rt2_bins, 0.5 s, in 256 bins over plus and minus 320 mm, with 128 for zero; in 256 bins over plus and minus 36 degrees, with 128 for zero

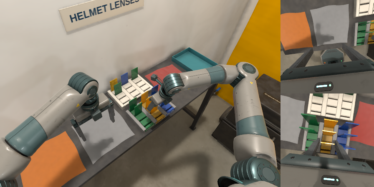R 566 -282 85, 34 0 -94, 0 -100 0, 65. L 577 41 188, 0 0 -100, 0 -100 0, 128. Base. Camera 195 137 829, 50 -42 -76, -64 -77 1

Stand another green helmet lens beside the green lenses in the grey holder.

0 128 128 139 128 128 128 126 128 128 128 128 128 128 0 128 128 128
